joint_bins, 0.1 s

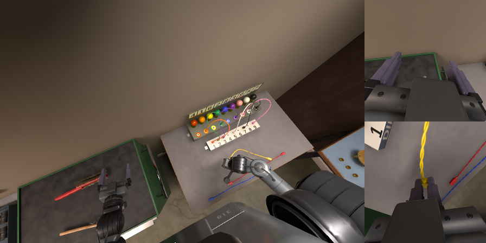R joints -49 23 2 121 -38 -65 100, 128 -292 130, 1 -2 -100, -75 -67 1, 13. L joints -50 6 6 137 -10 -20 -3, 351 246 350, 91 -12 -40, -21 -96 -18, 94. Torso joints 680. Base. Head -25 68. Camera 211 -24 988, 33 -15 -93, -42 -91 0

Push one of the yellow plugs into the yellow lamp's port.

128 143 121 129 144 133 120 0 128 128 128 128 128 128 128 255 128 128 128 128 128 128
